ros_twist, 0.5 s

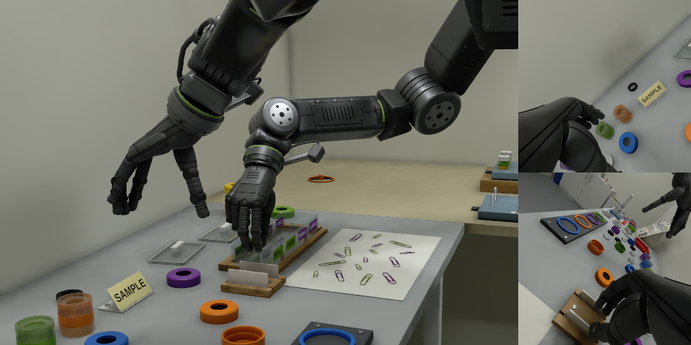R 431 48 65, 0 4 -100, 2 100 4, 17, tips 13 25 105, 20 54 105, 5 54 105, -9 34 55, -18 33 50. L 440 301 182, 0 0 -100, -100 0 0, 81, tips 13 10 103, 18 -89 104, 3 -90 105, -11 -90 102, -24 -88 86. Camera 16 1004 385, 39 -90 -20, -92 -39 -3

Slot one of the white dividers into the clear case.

right_twist: {linear: {x: 0.002, y: -0.004, z: -0.070}, angular: {x: 0.00, y: 0.00, z: 0.00}}
right_gripper: {position: 0.017}
right_thumb: {thumb_x: 0.000, thumb_y: 0.000, thumb_z: 0.000}
right_index: {index_x: 0.000, index_y: 0.000, index_z: 0.000}
right_middle: {middle_x: 0.000, middle_y: 0.000, middle_z: 0.000}
right_ring: {ring_x: 0.000, ring_y: 0.000, ring_z: 0.000}
right_little: {little_x: 0.000, little_y: 0.000, little_z: 0.000}
left_twist: {linear: {x: 0.000, y: 0.000, z: 0.000}, angular: {x: 0.00, y: 0.00, z: 0.00}}
left_gripper: {position: 0.081}
left_thumb: {thumb_x: 0.000, thumb_y: 0.000, thumb_z: 0.000}
left_index: {index_x: 0.000, index_y: 0.000, index_z: 0.000}
left_middle: {middle_x: 0.000, middle_y: 0.000, middle_z: 0.000}
left_ring: {ring_x: 0.000, ring_y: 0.000, ring_z: 0.000}
left_little: {little_x: 0.000, little_y: 0.000, little_z: 0.000}
